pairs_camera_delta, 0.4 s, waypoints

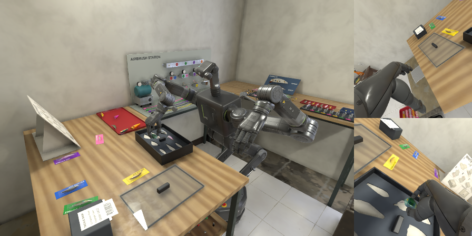R -132 99 1091, 1 92 40, -82 24 -53, 15, tips 15 26 124, 15 67 125, 7 45 63, -10 42 56, -22 42 51. L 270 106 766, 0 91 41, 77 -26 58, 96, tips 15 12 123, 21 -106 124, 4 -106 125, -13 -107 122, -28 -104 102. Base. Camera 625, 0 -91 -41

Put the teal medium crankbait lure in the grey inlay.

R: position x=-2 y=+11 z=+4 rotation rx=+0.3 ry=+1.7 rz=+1.1 grip=-14 thumb thumb_x=+1 thumb_y=+9 thumb_z=-2 index index_x=+1 index_y=-9 index_z=-2 middle middle_x=+0 middle_y=+0 middle_z=+0 ring ring_x=+0 ring_y=+1 ring_z=+0 little little_x=+0 little_y=+0 little_z=+0 | L: position x=+0 y=+0 z=+0 | base forward=+0 left=+0 turn_left=+0.0
